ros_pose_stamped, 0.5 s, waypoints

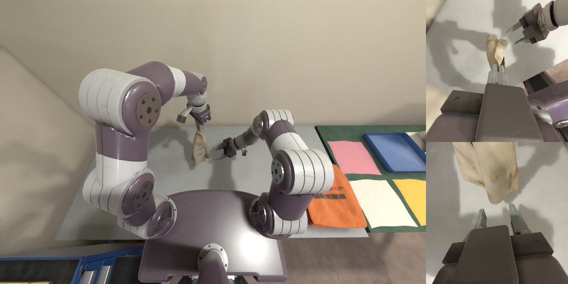R 401 -21 949, -2 71 -70, 100 1 -1, 53. L 419 56 1174, 1 0 -100, -76 -65 0, 2. Base. Head 0 57. Camera 13 0 1682, 54 0 -84, 0 -100 0
right_pose: {position: {x: 0.4015, y: -0.0212, z: 0.9492}, orientation: {x: -0.650, y: -0.654, z: -0.267, w: 0.278}}
right_gripper: {position: 0.0528}
left_pose: {position: {x: 0.4187, y: 0.0562, z: 1.1742}, orientation: {x: -0.909, y: 0.417, z: -0.004, w: 0.000}}
left_gripper: {position: 0.0024}
base: {forward: 0.0000, left: 0.0000, turn_left: 0.000}
head: {pan: 0.000, tilt: 1.000}

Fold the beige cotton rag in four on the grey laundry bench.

right_pose: {position: {x: 0.4013, y: -0.0215, z: 0.9491}, orientation: {x: -0.651, y: -0.654, z: -0.268, w: 0.278}}
left_pose: {position: {x: 0.4186, y: 0.0554, z: 1.1741}, orientation: {x: -0.909, y: 0.416, z: -0.005, w: 0.000}}
left_gripper: {position: 0.0044}
